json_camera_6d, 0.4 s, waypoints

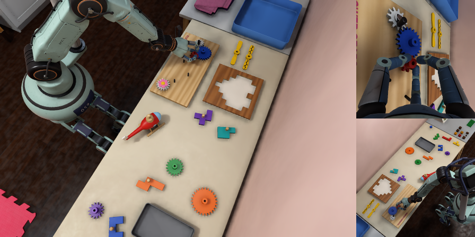R 86 -341 1123, 73 1 69, 58 52 -62, 17, tips 0 -19 146, 9 5 143, -17 10 146. Base. Camera 982, 2 -39 -92
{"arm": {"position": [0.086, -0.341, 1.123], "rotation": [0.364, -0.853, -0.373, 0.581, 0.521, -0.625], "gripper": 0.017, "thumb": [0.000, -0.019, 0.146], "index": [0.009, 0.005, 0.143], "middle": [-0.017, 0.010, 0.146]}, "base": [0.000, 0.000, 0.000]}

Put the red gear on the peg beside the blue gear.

{"arm": {"position": [0.086, -0.337, 1.131], "rotation": [0.364, -0.853, -0.374, 0.581, 0.522, -0.625], "gripper": 0.002, "thumb": [0.000, -0.013, 0.144], "index": [0.010, 0.005, 0.142], "middle": [-0.012, 0.004, 0.143]}, "base": [0.000, 0.000, 0.000]}
